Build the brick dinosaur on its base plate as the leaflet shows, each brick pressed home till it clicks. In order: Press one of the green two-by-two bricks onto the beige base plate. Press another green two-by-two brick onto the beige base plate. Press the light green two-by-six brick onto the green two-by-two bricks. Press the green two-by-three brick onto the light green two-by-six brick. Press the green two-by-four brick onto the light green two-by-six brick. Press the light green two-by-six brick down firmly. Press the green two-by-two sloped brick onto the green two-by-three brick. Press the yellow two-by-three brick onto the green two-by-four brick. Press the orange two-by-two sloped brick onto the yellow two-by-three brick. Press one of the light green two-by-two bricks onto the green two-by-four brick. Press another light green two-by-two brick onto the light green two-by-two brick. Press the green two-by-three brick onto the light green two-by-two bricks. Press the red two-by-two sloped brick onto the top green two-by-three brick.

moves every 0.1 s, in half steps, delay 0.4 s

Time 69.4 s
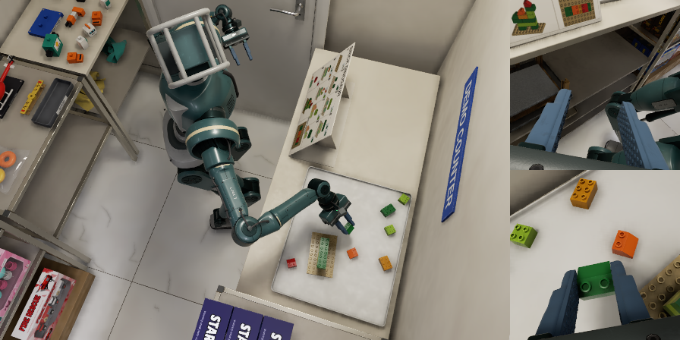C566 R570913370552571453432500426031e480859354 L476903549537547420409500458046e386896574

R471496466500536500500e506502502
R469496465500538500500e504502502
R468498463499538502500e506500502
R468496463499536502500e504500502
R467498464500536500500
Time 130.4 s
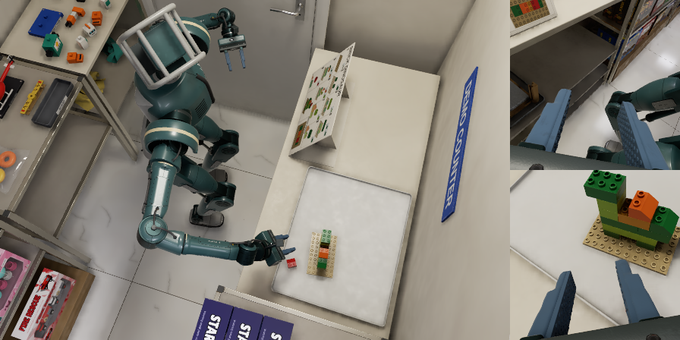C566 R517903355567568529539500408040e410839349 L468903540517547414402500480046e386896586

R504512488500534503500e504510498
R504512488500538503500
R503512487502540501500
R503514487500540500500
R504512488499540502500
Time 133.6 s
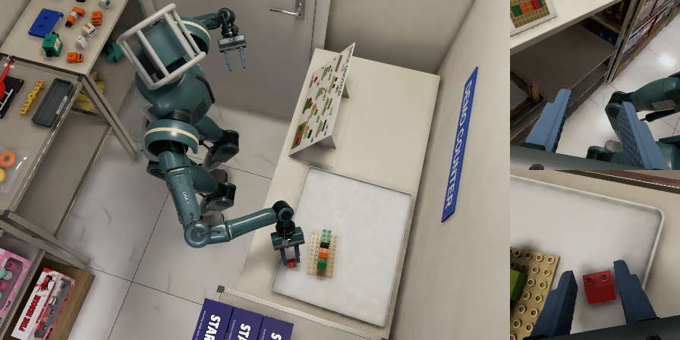C566 R518923343514575436402500478037e439871356 L468903540517547414402500480046e386896586

R501538498
R500526500
hold
hold
R500498500500500500463
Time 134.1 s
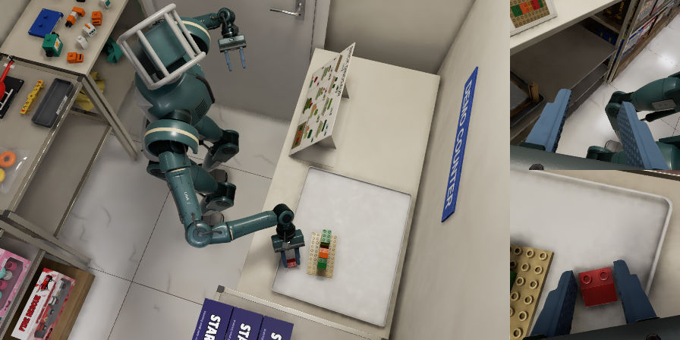C566 R519931342514575436402500479037e440874357 L468903540517547414402500480046e386896586

hold
hold
hold
hold
hold
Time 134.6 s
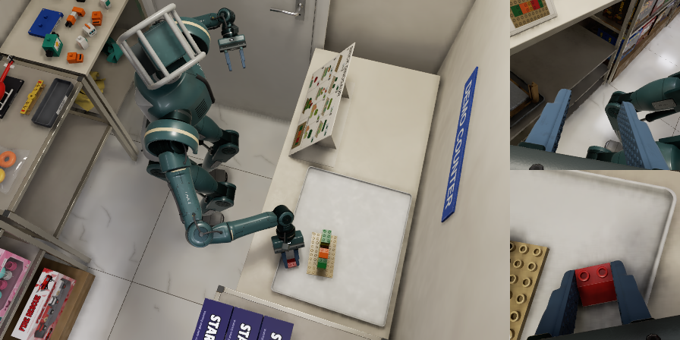C566 R519933342514575436402500478031e440875357 L468903540517547414402500480046e386896586

R502468501500504500500
R506436502500508500500
R517414508502512501500
R529408515500518500500
R543408523500522500500e568478520
R552414528500524500500e583462526
R561420529500526500500e593452536
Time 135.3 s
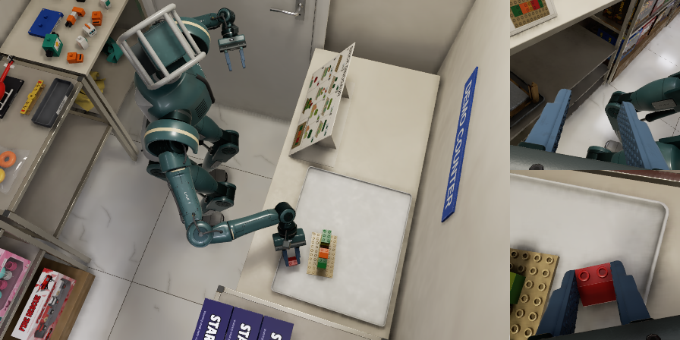C566 R520921343511575435401500483031e442872357 L468903540517547414402500480046e386896586

R568432533500526500500e596448549
R580446537498522499500e598448563
R582464538498520499500e595448576
R562496530498516499500e571464568
R539524518498510499500e541486549
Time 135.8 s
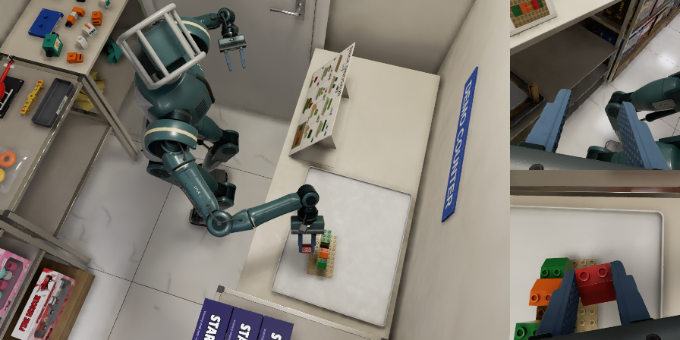C566 R533901349498576435400500504031e459866363 L468903540517547414402500480046e386896586

R518528506
hold
R500502500501500498500
hold
hold
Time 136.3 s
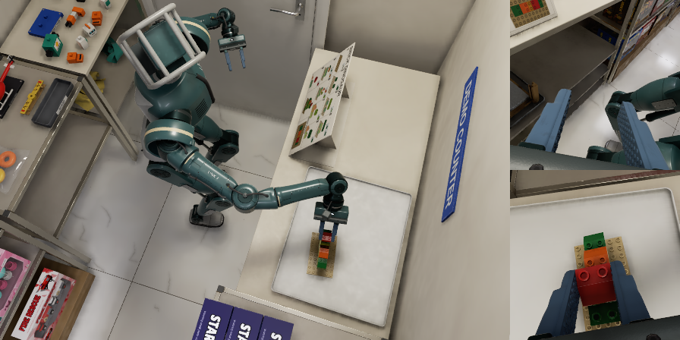C566 R548898357488575435402500518031e480855380 L468903540517547414402500480046e386896586

R499508502
R496512502
R497516500
R500514500
R502508501
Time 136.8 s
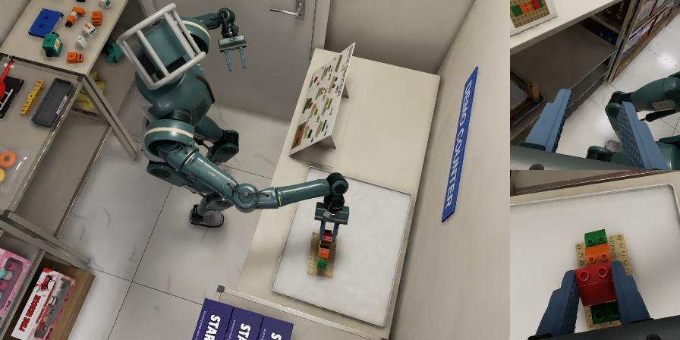C566 R549899357488575435402501518031e481856381 L468903540517547414402500480046e386896586

R502504501
R500504500
hold
hold
R500504503
hold
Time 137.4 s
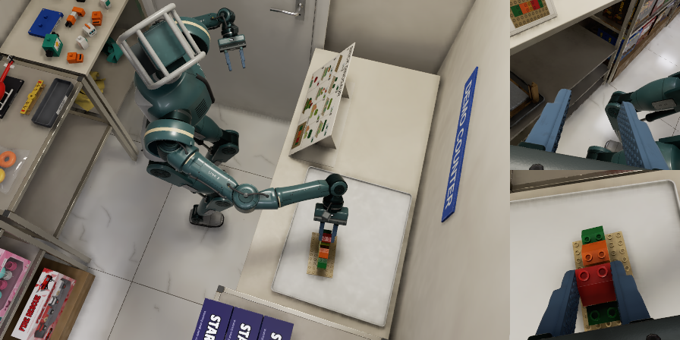C566 R548901357488575435402501518031e480857381 L468903540517547414402500480046e386896586

R502504504500500503500
hold
R502502501
hold
R500504500501500498500
R500512500
R500520500504500498500
R502526501506500499500
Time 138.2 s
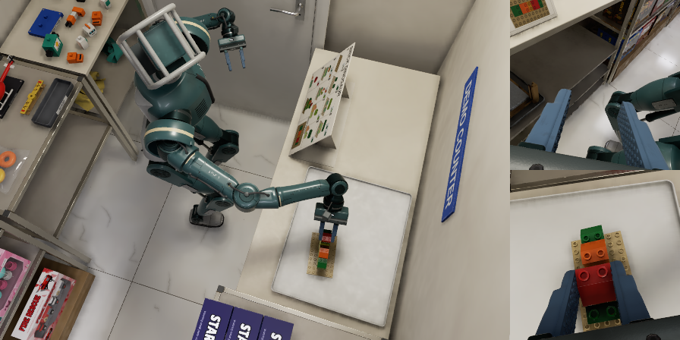C566 R548902358487575435402499519031e481857382 L468903540517547414402500480046e386896586

R502528501
R502528501507500501500
R502526501
R500514500502498501500
R501504498499498502500
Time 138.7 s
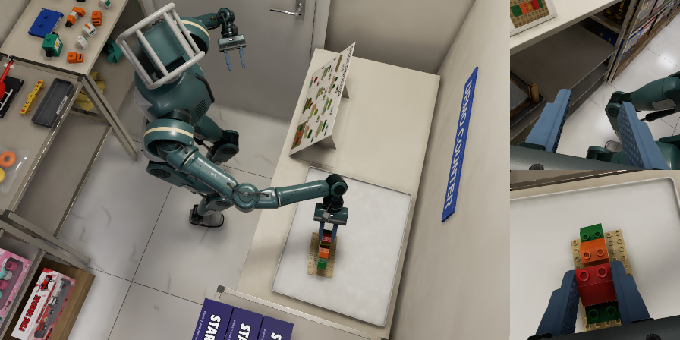C566 R548903358488575435402501519031e481857382 L468903541517547413402500480046e386896586

R501500498
hold
hold
R500500500500500500515
hold
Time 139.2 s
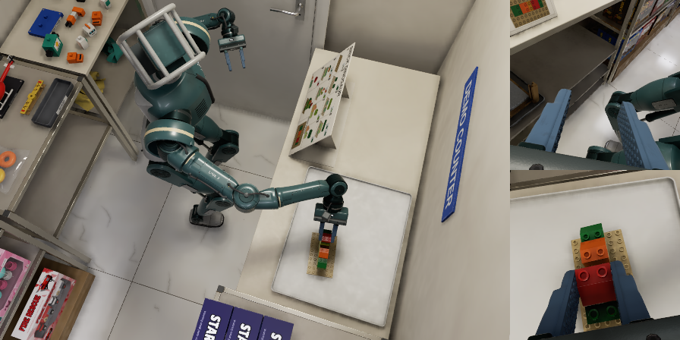C566 R548903358488575435402500519031e481857382 L468903540517547414402500480046e386896586

hold
hold
hold
hold
R499470489
R498442473
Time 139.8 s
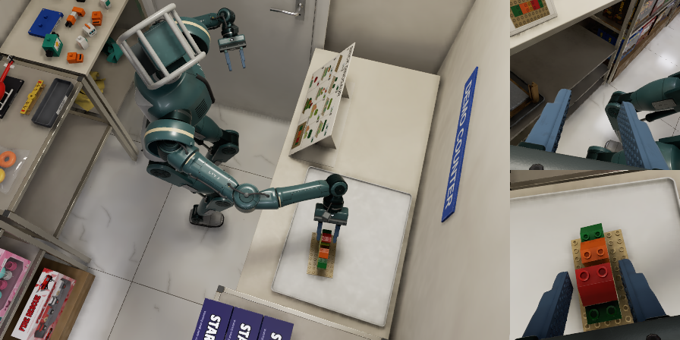C566 R548903358488575435402500518046e481857382 L468903540517547414402500480046e386896586

R496438444
R493450414
R491462394
R492470395
R494476410
R495482431
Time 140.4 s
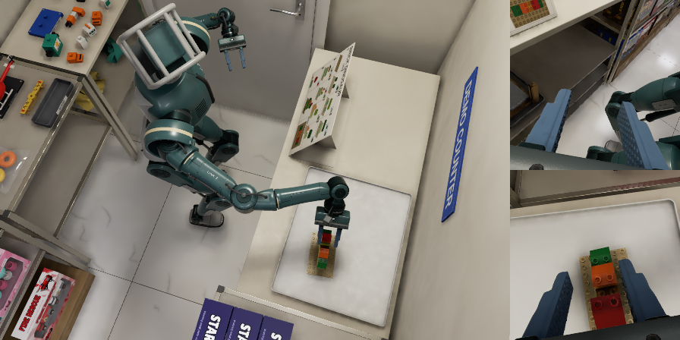C566 R548892349488575435402500519046e480853379 L468903541517547413402500480046e386896586

R497490462
hold
hold
hold
hold
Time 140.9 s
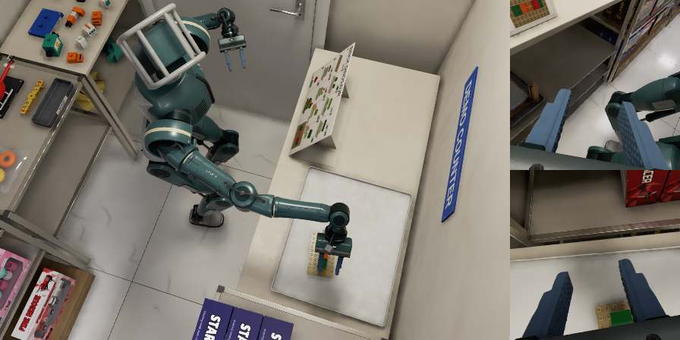C566 R546885326488576436402500519046e480847379 L468903540517547414402500480046e386896586

hold
hold
hold
hold
hold
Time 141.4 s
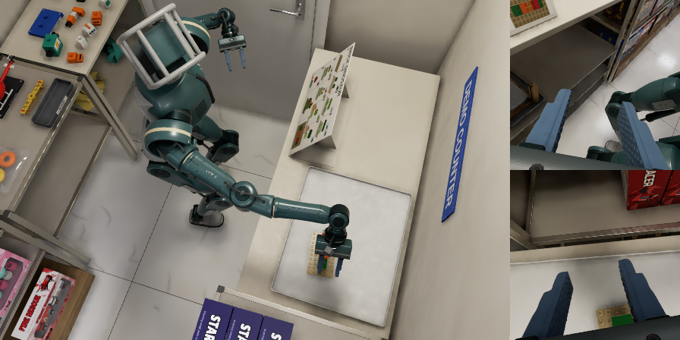C566 R546885325488575435402500518046e480847379 L468903540517547414402500480046e386896586

hold
hold
hold
hold
hold
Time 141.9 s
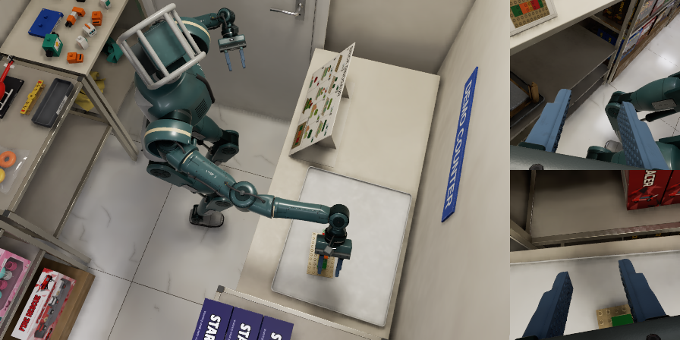C566 R546885325488575435402500518046e480847379 L468903540517547414402500480046e386896586

done
